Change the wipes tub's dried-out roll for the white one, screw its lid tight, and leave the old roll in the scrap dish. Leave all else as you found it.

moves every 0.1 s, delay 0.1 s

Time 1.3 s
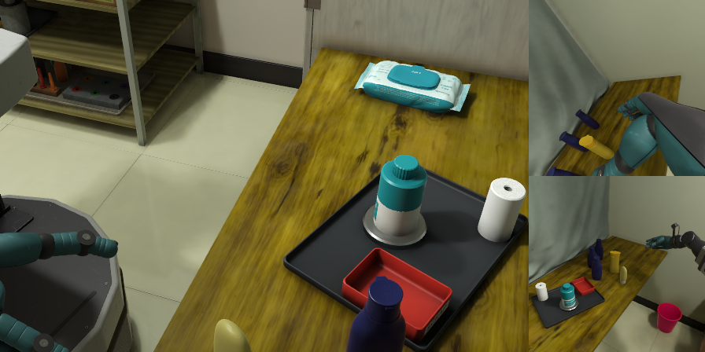C540 R462605328591541511502521402093t515490622i521603619m504605623r487605619l472601598e402585372

hold
R501501500
Re500500500
Re500499500
R500501499e500498500
Re499498499
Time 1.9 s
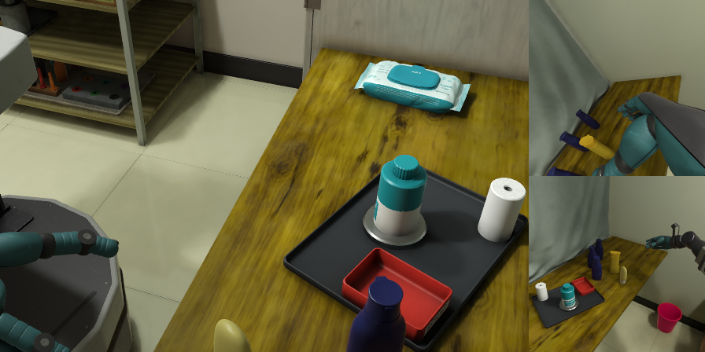C540 R463605328591541511503521402093t515490622i521603619m504605623r487605619l472601598e402585372

Re500497500
Re500496500
Re500496500
Re500496500
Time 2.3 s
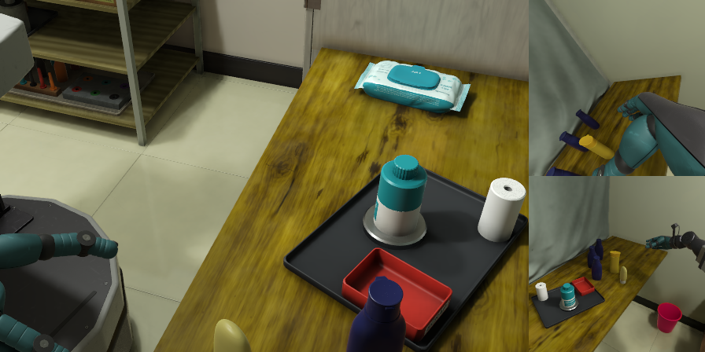C540 R462605328591541511503521402093t515490622i521603619m504605623r487605619l472601598e402583372

R501500499e500496500
Re500496500
Re500497501
R500500500e500497500
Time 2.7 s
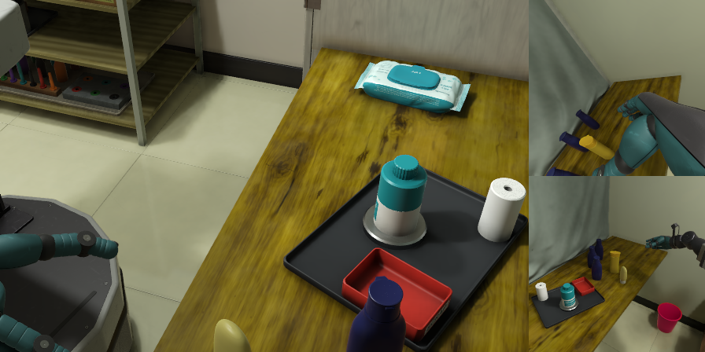C540 R462605328591541511503521402093t515490622i521603619m504605623r487605619l472601598e402582372

hold
hold
hold
hold
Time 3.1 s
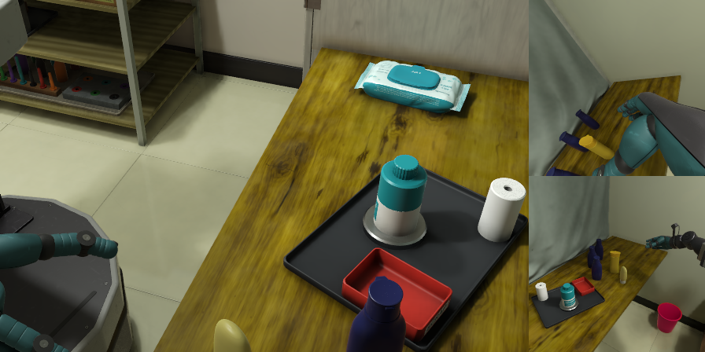C540 R462605328591541511502521402093t515490622i521603619m504605623r487605619l472601598e402582372

hold
B506502500
B519506500
R503501499 B531511500
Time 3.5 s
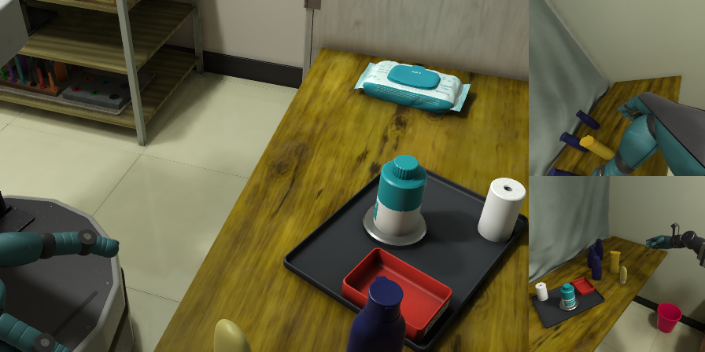C540 R465605328591541511502521402093t515490622i521603619m504605623r487605619l472601598e405582371

B535512500
B529510500
B515505500
hold
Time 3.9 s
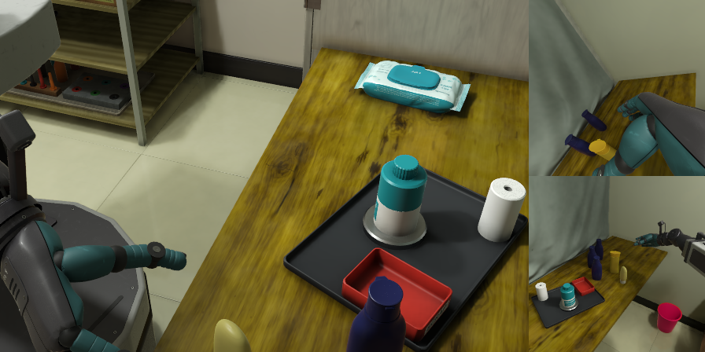C540 R479606325590541511502521402093t515490622i521603619m504605623r487605619l472601598e417581369

hold
hold
hold
hold
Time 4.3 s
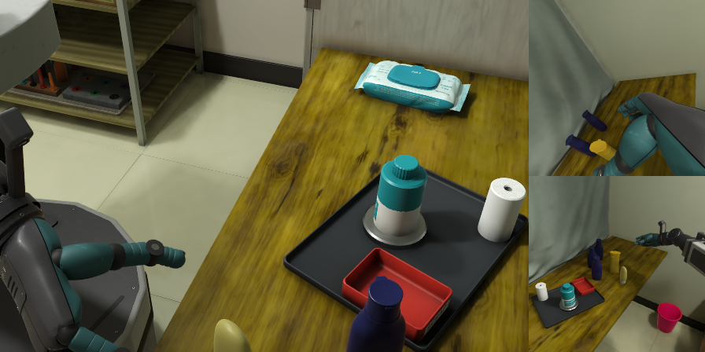C540 R478605325591541511502521402093t515490622i521603619m504605623r487605619l472601598e417581369

Rr500499500
Ri501500500m501500500r500485503l500495503
Ri502500500r500456498l502473507
Rm502500500r503435474l506447497
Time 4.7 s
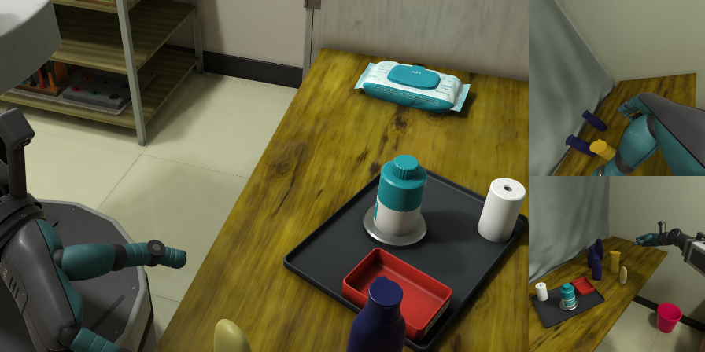C540 R478605325591541511502521402093t515490622i522603619m505605623r487588622l472594602e417581369

Rr504444459l509441476
Ri501500500r503470466l507460470
Rr502491479l504483476
Rr500498493l502496491
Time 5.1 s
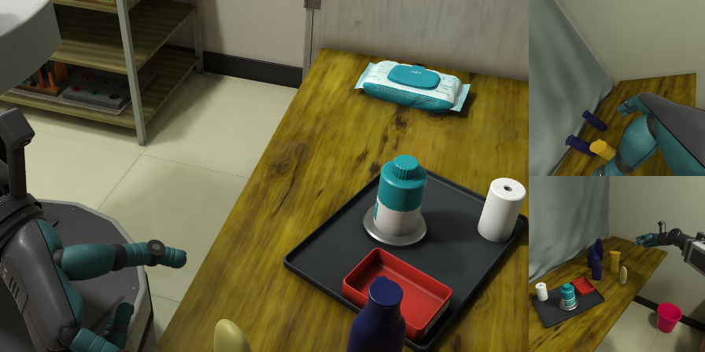C540 R478605325591541511502521402093t515490622i524603619m506605623r491532583l480535578e417581369

R501500500t500502500i500499500m500499500r500499495l502497493
R506500504500499502500t500505500i500496501m500495500l502498495
R512500510501498505500t500505500
R521499518501497509500t500505500m500495500
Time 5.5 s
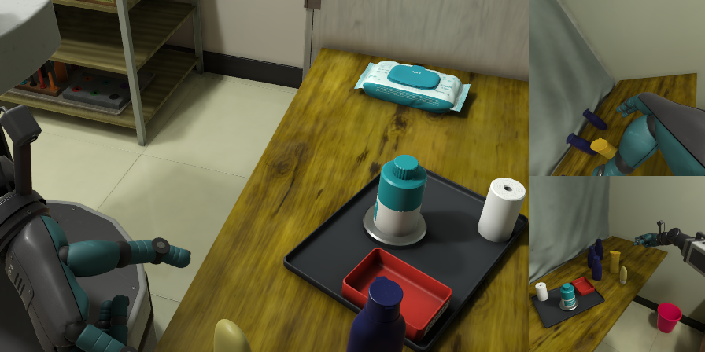C540 R480605327589544512503521402091t515494622i524600620m506601623r491532579l481532571e419580370

R528499525501497512500t500505500i500497501m500495500
R534498532501497516500i500496502
R538497536501497518500
R539497538500498519500
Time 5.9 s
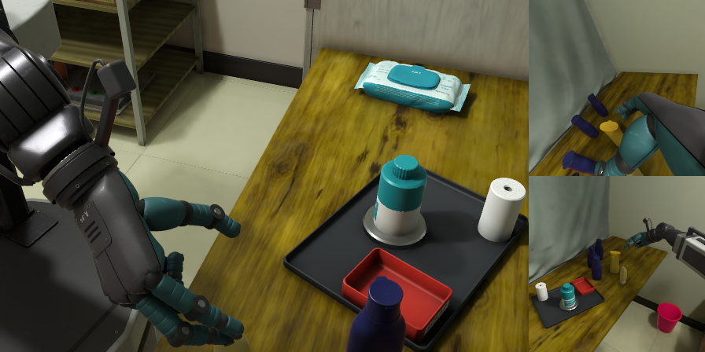C540 R493605341577562516502523403083t515499622i524596621m506597623r491532579l481532571e435572379

R539499540500498519500
R538500541500499519500
R538502541500500519500
R537505541499500519500
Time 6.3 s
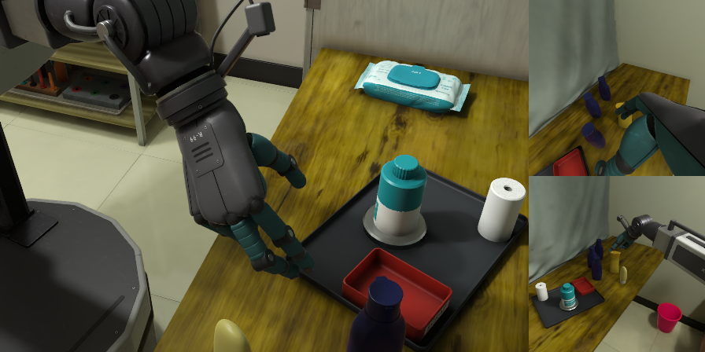C540 R509606359556581516497522402082t515499622i524596622m506597623r491532579l481532571e458564392

R536507542499500519500
R535509543499500519500
R535511542499500519500
R534513542498501519500
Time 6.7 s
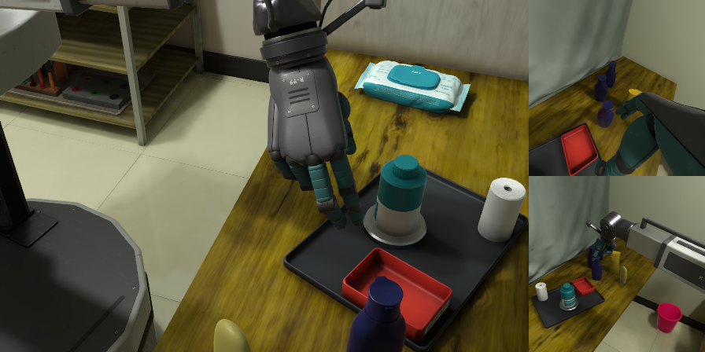C540 R523610378531594513490517402082t515499622i524596622m506597623r491532579l481532571e483562408

R534515542497501518500
R533516543497501518500
R532517542497501518500
R529514539497501517500
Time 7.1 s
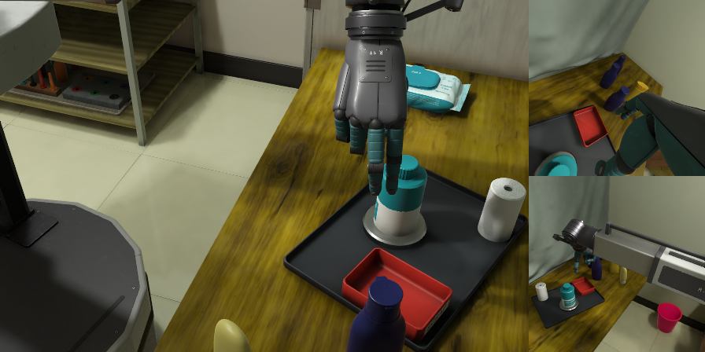C540 R536617397504600506485507401082t515499622i524596622m506597623r491532579l481532571e509567425

R524513534498501515500
R518509526498501511500
R513506519499500507500
R506503510500500503500
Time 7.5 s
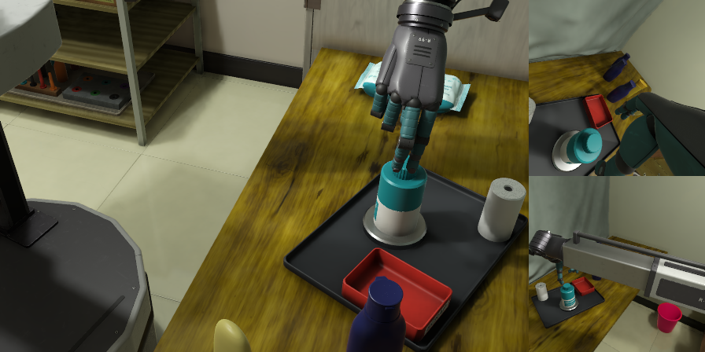C540 R543621410487599502483500402082t515499622i524596622m506597623r491532579l481532571e525571437

R502501502500500501500
hold
hold
hold
hold
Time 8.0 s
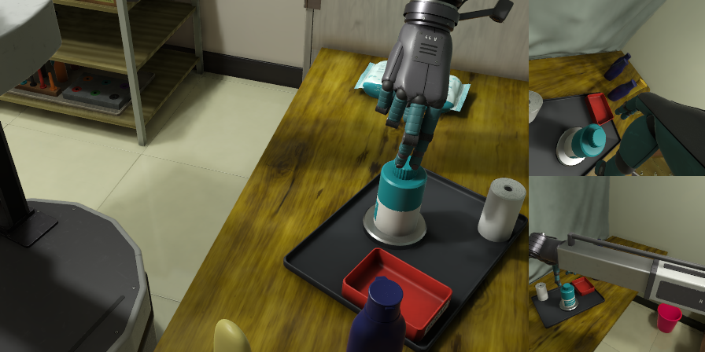C540 R544621410486599502483500402082t515499622i524596622m506597623r491532579l481532571e526572438

hold
R499499498
hold
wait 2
R501505499500506500500t500503500i500497501m500497500
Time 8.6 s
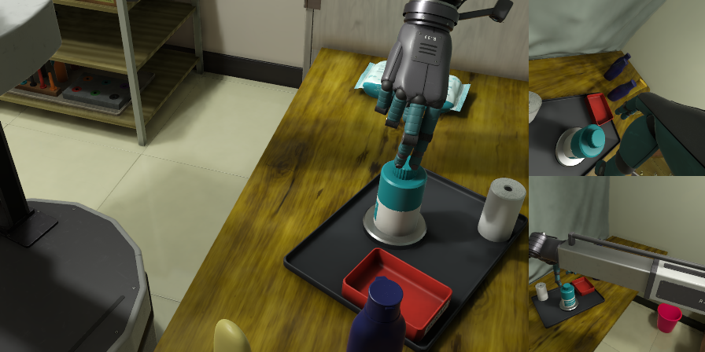C540 R543621410486599502483500402082t515499622i524596622m506597623r491532579l481532571e526572438

R502510499500512500500t500505500i500495501m500495500
R503513499500515500500t500503500i500499500m501500500
R503514499500516500500t500512500i500495501m500494500r500499498l501500499
R502516499501517500500t499500500i500499500m500499500r500500499l501500500
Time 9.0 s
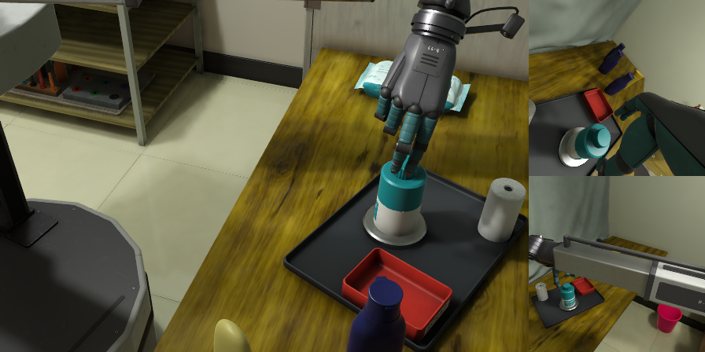C540 R545626410487599505463500407073t515504622i524592622m506593623r491531578l481532570e533576436

R501517499501517500500t500505500i500495501m500496500
R501517499500515500500t500496500i500501500m500501500
R500517499500514501500
R499516499500513501500m500501500
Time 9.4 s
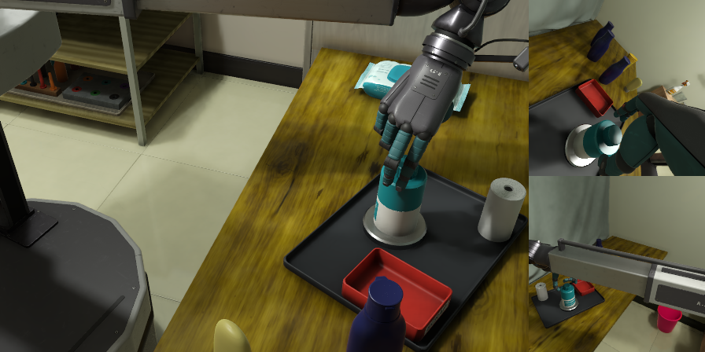C540 R545634410488599508442500419070t515505622i524590623m506591623r491531578l482532570e538583433

R500514499500512500500
R500508499
R500503499501502500500
hold
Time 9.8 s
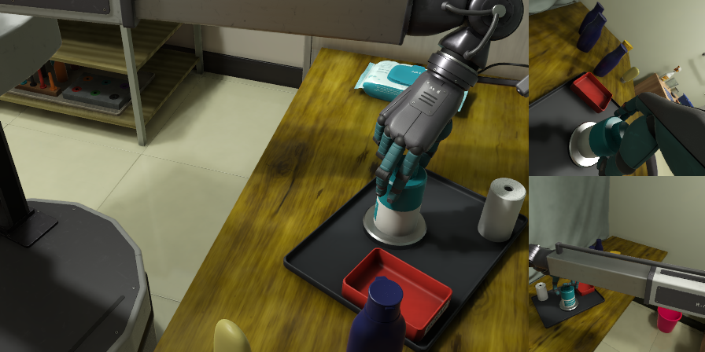C540 R545638410489599509433500425072t515504622i524591623m506591623r491532578l482532570e541586431

hold
Rt500502500i500498500m500498500
R499499500500499500500t500506500i500495501m500495500
R499499500500498500500t500509500i500492500m500492500
Rt500511500i500490500m500490500
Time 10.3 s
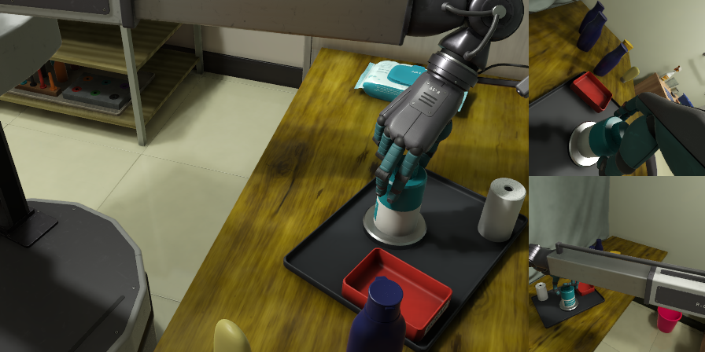C540 R545638410489599509434500425066t515507622i524588623m506588623r491532578l482532570e540586431

R500499499500499500500i500490500m500489500
R500500499500498500500t500496500i500501500m500496500
R500501499500495500500t501508499i499496500m500495499r500499498l501500499
R501501500500492500500t501521497i499490500m500491498r501499496l501499497
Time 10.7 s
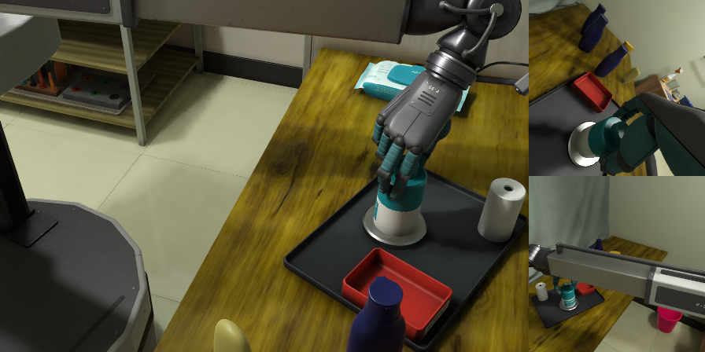C540 R545638410489599509436500423058t515509622i524583623m506582623r491531578l482532570e539586432

R501502500500487500500t502530493i499485499m500486496l502499496
R500502499500480499500t501527494i499485499r500499496l502499496
R500503499500470499500t500529493i499481498m501482496r500499496l502500496
R501503500500461500500r500499496l501499496
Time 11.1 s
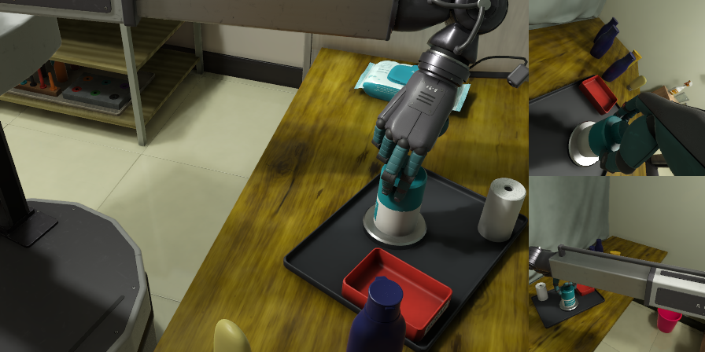C540 R545638410488599506456500410054t517512622i523582623m505581622r492530574l483531566e533586436

R501503500500453500500m501484497r500499496l501499496
R500503501500447499500t500531492i499483498r500499496l501499496
R499503501500445499500t502530492i499484498r500499496
R499503500500445499500r500499496
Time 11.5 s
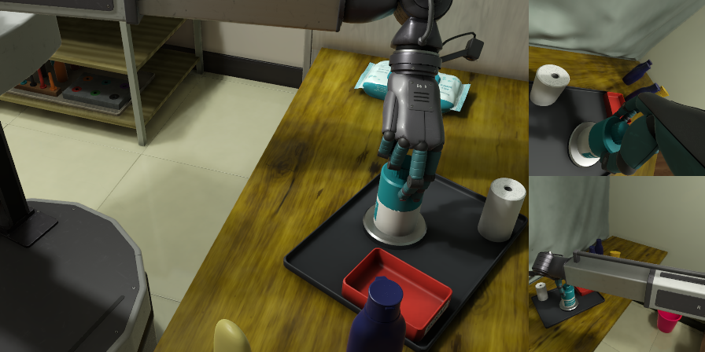C540 R545638411486599496526500403054t514512622i524581623m506581623r492529570l484530560e513586439

R499503500500445499500r500499496l500501499
R498502500501445499500
R498502499501445499500
R499502499500445499500t503530492m500483496r500500497l500501499
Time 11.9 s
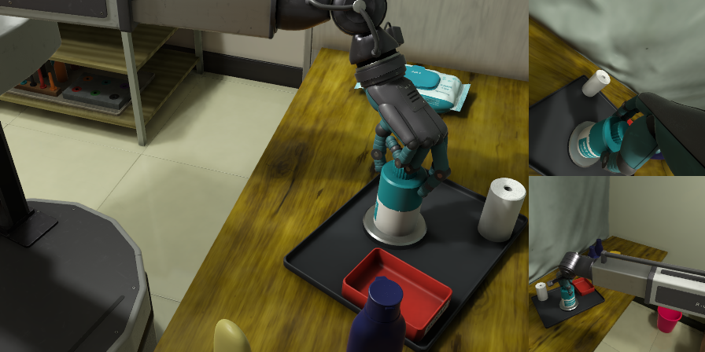C540 R545638411492599488588501452054t514513622i525581623m506582623r492528567l483530558e496586428

R499501498500445499500
R499501498501445499500
R499501498501444499500
R499500498501444500500r500501498
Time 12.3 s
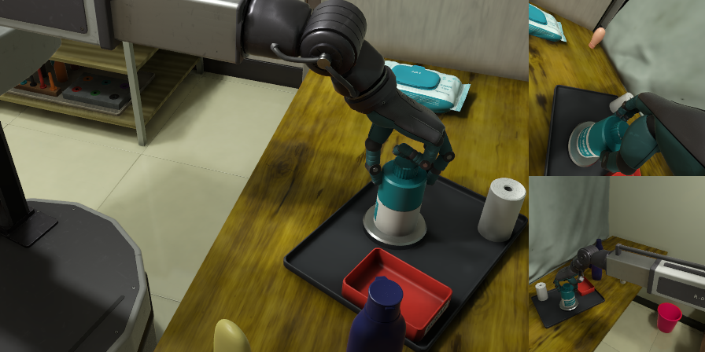C540 R544638411504599486595501531054t515513622i525581623m506582623r492528565l483531557e494586410

R500500497501444500500
R500500497502445500500
R500499497502445500500
R500499497501445500500
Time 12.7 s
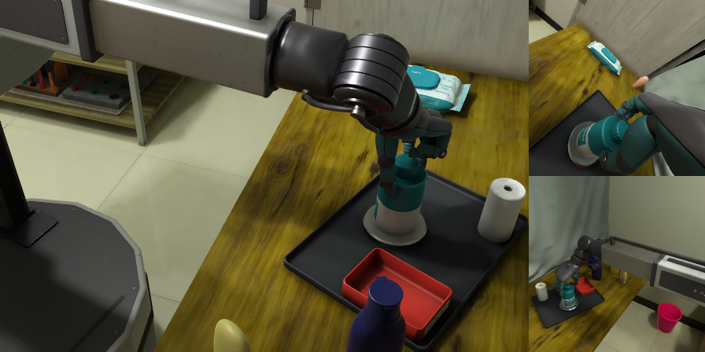C540 R544638411513599493542501591054t516513622i525581623m507582623r492529564l483531557e508586394

R501499497501444500500
R501499497501446501500
R501499498500455501500i497482498
R501499498500466501500
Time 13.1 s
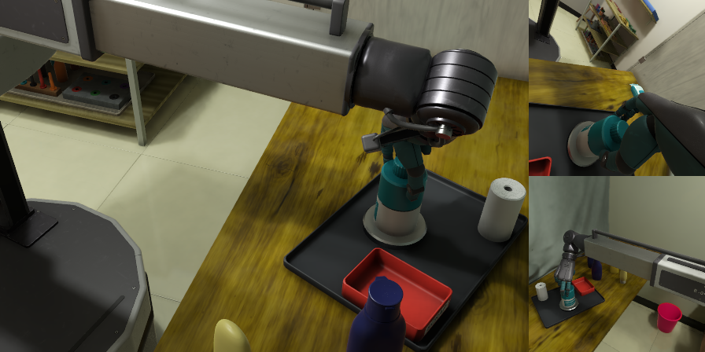C540 R544638410514599504465501594054t516513622i525582623m507582623r492529564l483531557e528586392

R501499498501481501500
hold
hold
R500500499500500500500
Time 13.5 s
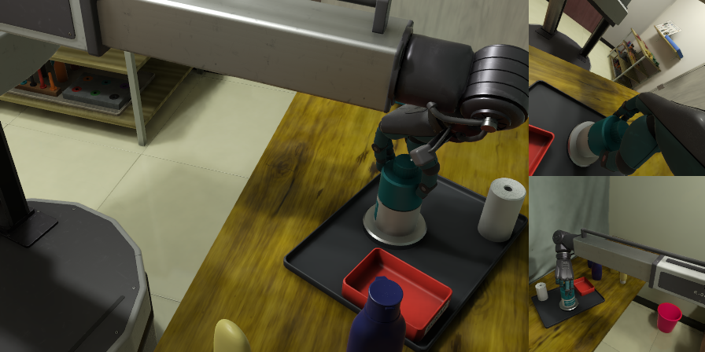C540 R544638410512599508444500583054t516513622i525582623m507582623r492529564l483531557e533586393

hold
hold
hold
R500500499
hold
hold
hold
Rt500529492
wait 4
R500499499t499517497i498490500m500490498
R500499499500501500500t500502500i500499500m500499500r500500499
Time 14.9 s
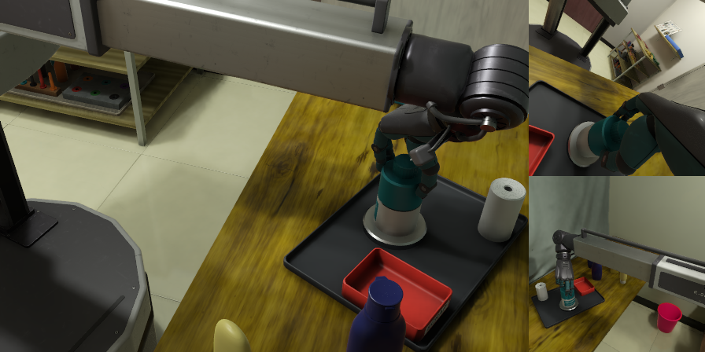C540 R544638410512599508444500583054t516513622i524582623m506582623r492529564l483531557e533586393

Rt500499500i500501500m500501500r500500501
R500499499500502501500r499500500
R500499499501504501500t500499500m500501500r500500499
R500499499501507500500i500501500r500500499
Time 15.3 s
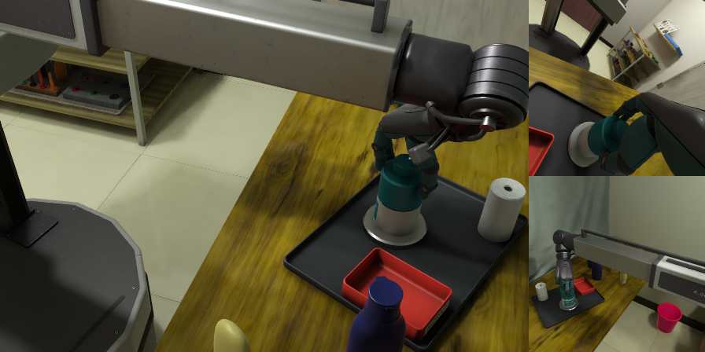C540 R544637410511599507447500585059t516511622i525584623m507585623r492529565l483531557e532586392

R500499500500515500500t500496500i500504500m500504500
R500499500500526500500t500495500i499507500m500506500r499501506l500499505
R499500500500538500500i499505500m500505500l500499507
R499500500500548500500t499498500i499501500m500501500l500500506
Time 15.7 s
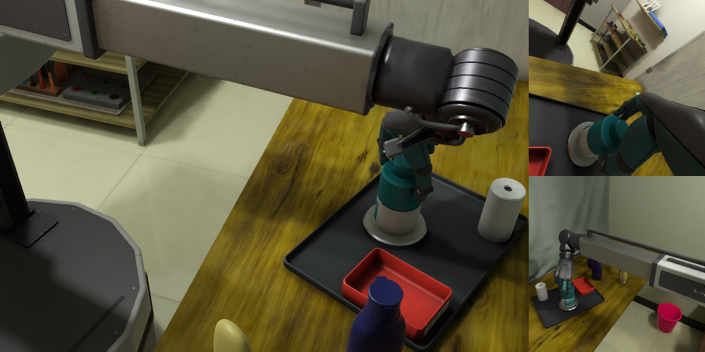C540 R544637410513599502482500598069t516506622i524590623m507590623r492529569l483530561e523586391

R499500501500553499500r500501503l500501504
R500500501500553499500t499501500r500501503l500501503
R500500501500553499500i500499500r500501503l499502505
R500499500500553499500r500501503
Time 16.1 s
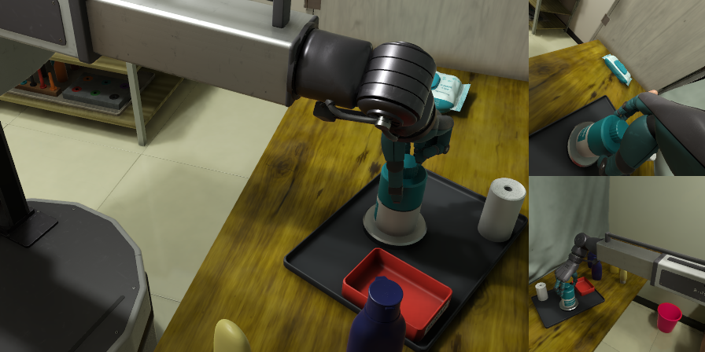C540 R544638410510599492556501583068t515506622i524589623m507589623r492531574l482531565e503586398

R500499500500553499500r499501503l500501503
R500500500500553500500l500501502
R500500501499553500500r500500502
R501500500499554500500l500500502
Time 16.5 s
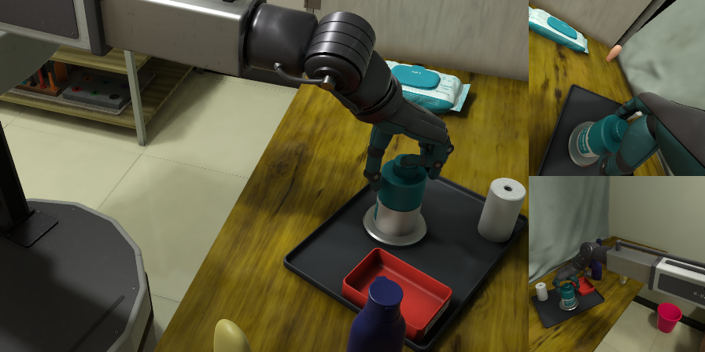C540 R544638410501599487598501518067t515507622i524588623m507589623r491531577l481533569e493586415

R501499500499554499500r500500501
R502499499498553499500l501500502
R502499499498553500500
R502499498499553501500
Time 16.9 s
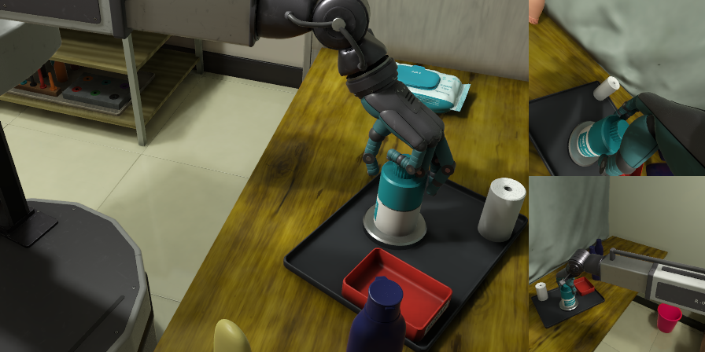C540 R544638411492599490582501443067t515507622i524588623m507589623r491532578l482532570e498586432

R501499498499554501500
R501499498499554501500
R501499498499553501500
R500499499499553501500
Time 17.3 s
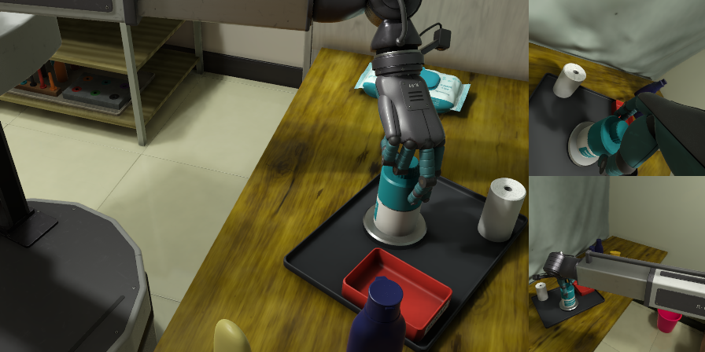C540 R544637410487599499517501401067t515507622i524588623m507589623r491532578l482532570e517585439

R500500498499554502500
R500500498500552502500
R500499498500543502500
R500498499500532502500
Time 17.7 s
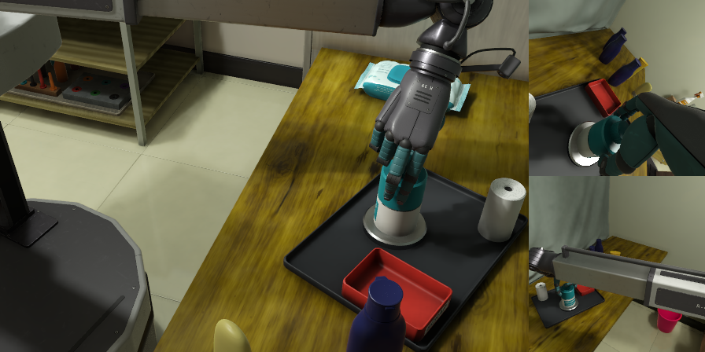C540 R544638410489599507446500416067t515507622i524588623m507589623r491532578l482532570e536586434

R500499499500518501500
R500500499501507501500
hold
hold
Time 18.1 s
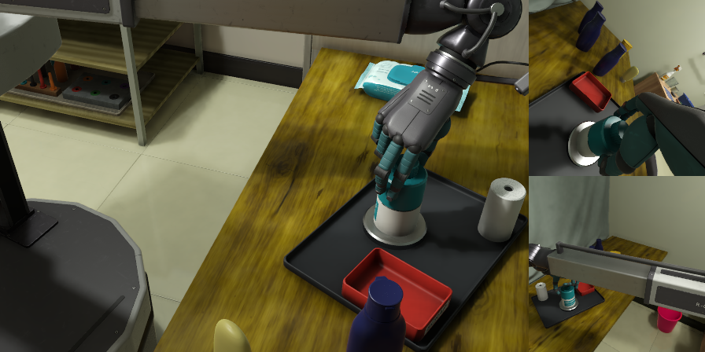C540 R545637410490599509433500426067t515507622i524588623m507589623r491532578l482532570e540586431

R500499499500499500500t500501499i500497500m500499499
Rt500505499i500493500m500495499
R500500500500498500500t500508500i500490500m500492500
R500500500500496500500t500510500i500489500m500490500
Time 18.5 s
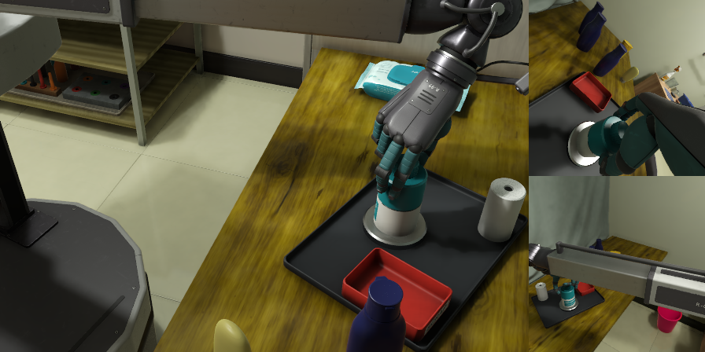C540 R545637410489599509434500425058t515511622i524583623m507585622r491532578l482532570e540586431

R500500500500487500500t500502500i500499500m500489500
R500500500500475500500t500504499i499495500m500498499r500499498l501500499
R500500500500461499500t501513498i499491500m500495499r500499496l501499496
R500500501500451499500t502521496i499487499m500492498
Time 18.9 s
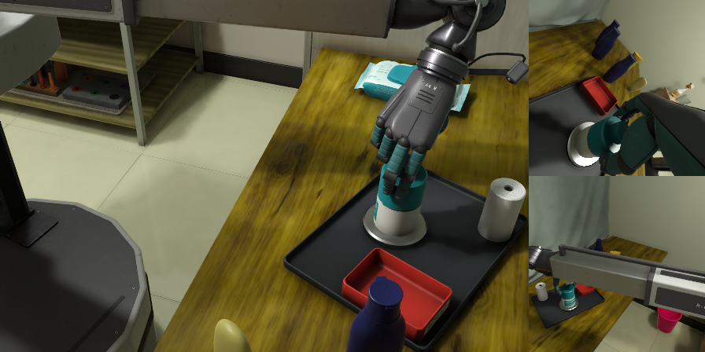C540 R545637410487599505464500407056t515511622i524582623m506583623r491531577l482532569e532585436

R500500501500447500500t501520497r500499496l502499496
R499500501500446500500t501521496i499485499m500488498r500499496l502500496
R499500501500446499500r500499496l502500496
R499500501500446499500r500499496l501499496
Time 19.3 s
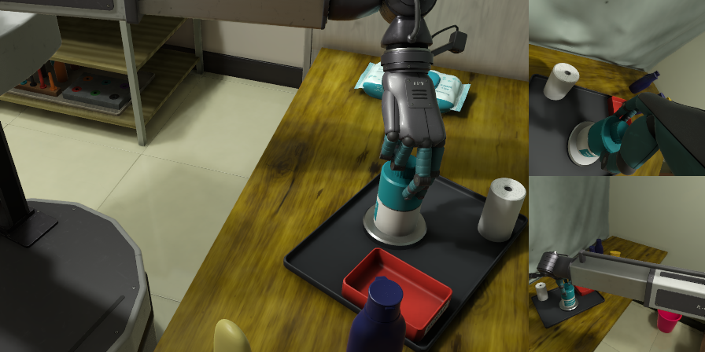C540 R545637411486599495541501409054t515512622i524582623m506582623r491530573l484531563e511585438

R498500500500445499500r500499496l500499496
R498500500501445498500
R498500500501446498500r500499496l500500497
R498500500500446499500i498485499r500499496
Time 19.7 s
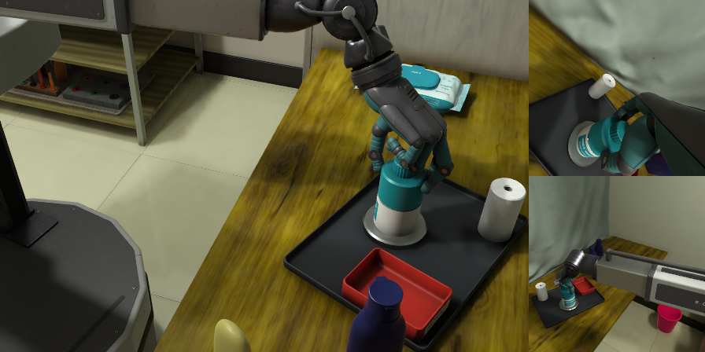C540 R544637411494599487594501467054t515513622i524582623m506582623r492529569l483530559e495585427

R498499499500446499500
R498499499501446499500t502521496r500500496l500501499
R499499498501446499500
R499499498501445499500
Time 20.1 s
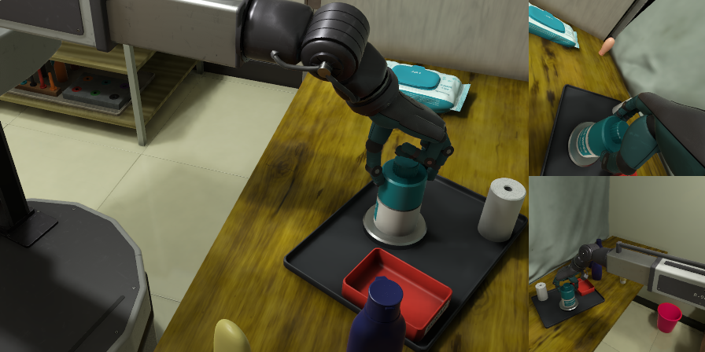C540 R544637411505599486590501544054t515513622i524582623m506582623r492528565l483531557e494585409

R499499498501445500500
R499499498501446500500
R499499498501446500500
R500499498501446500500
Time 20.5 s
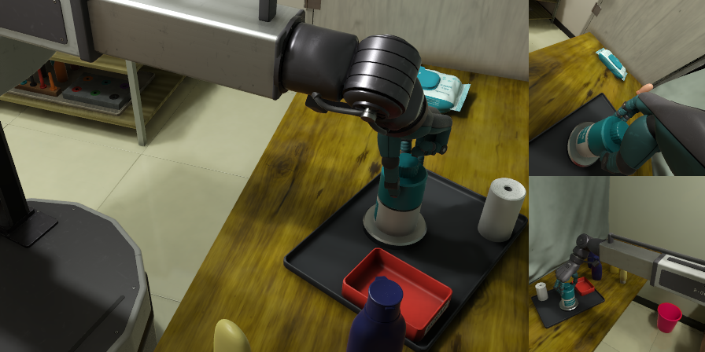C540 R544637411514599494531501595054t515512622i524582623m506582623r492528565l483531557e508585395

R500499497501445501500
R500498498501447501500
R501498498501456501500
R501499498501467501500
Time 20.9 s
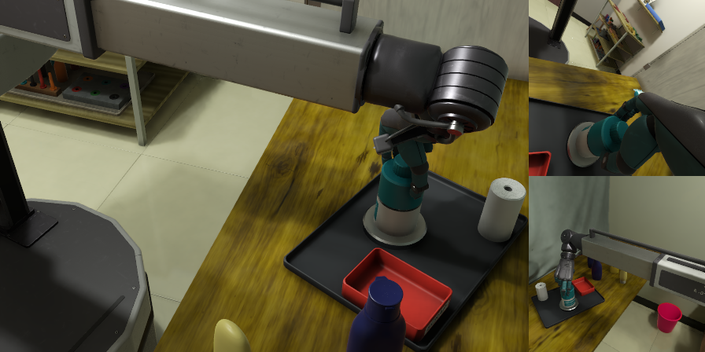C540 R544637410513599505458501591054t515512622i524582623m506582623r492528565l483531557e528585392

R500499499500481501500
hold
hold
R500499499t501516498i499489500m500491499
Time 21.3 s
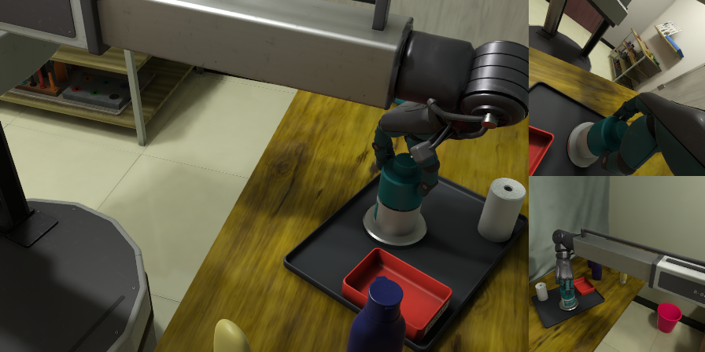C540 R544637410511599507444500583054t515512622i524582623m506582623r492528565l483531557e533585393

R500499499501501500500t500505500i500496500m500497500r500500499
R500499499501502500500t500499500i500501500m500501500r500500501
R500499499500502500500r499500500
R500499499500504500500t500499500m500501500r500500499
R500499499500507500500i499501500r500500499
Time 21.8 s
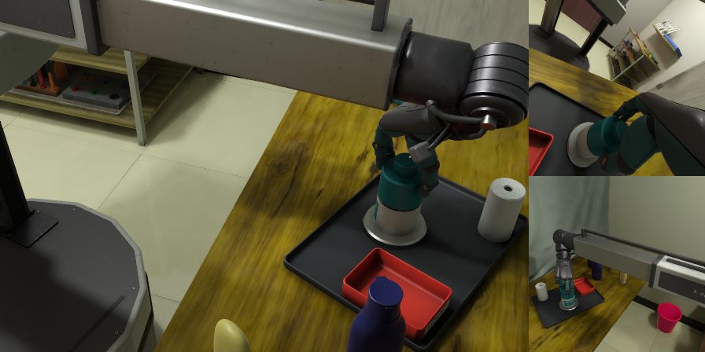C540 R544637410512599507446500584058t515511622i525584623m507584623r491528566l483531557e532585393

R499499499500515500500t500497500i499503500m500503500
R500499500500525500500t500495500i499506500m500505500r500500503l500499504
R500500500501537500500t500497500r500501506l500500504
R499500500501546500500i500502500m500502500l500500509
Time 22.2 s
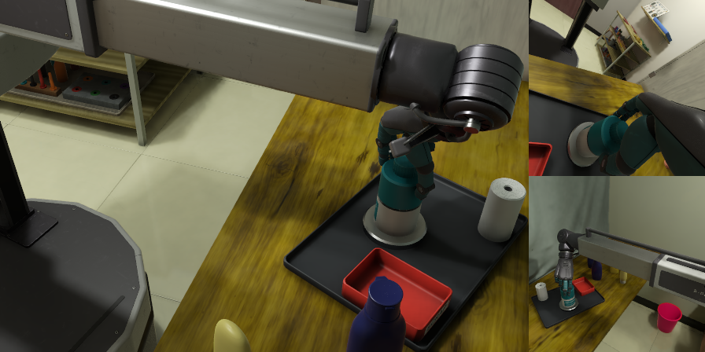C540 R544637410513599503473500596066t515507622i524588623m507588623r492528567l483531558e523585391

R499500500500550500500l500500505
R499500501500551499500i500499500r500502505l500501508
R500500501500552499500r499502505
R500500501500552500500r500501503l500501505
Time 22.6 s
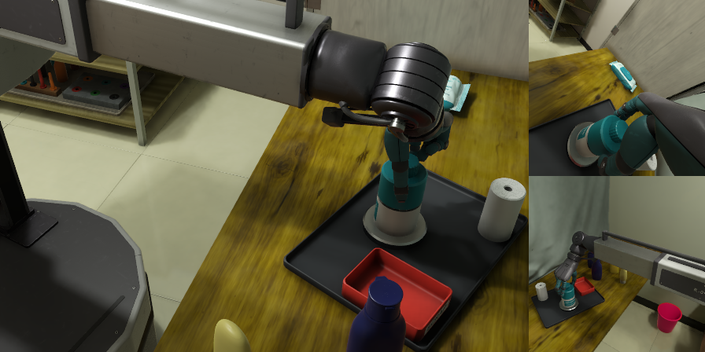C540 R544637410512599494545500589067t515506622i524589623m507589623r492530574l483531566e503585397

R500500500500552500500r500501502
R500500500499551499500r500500501l500501502
R501500500499551499500l500501502
R501500500499552500500
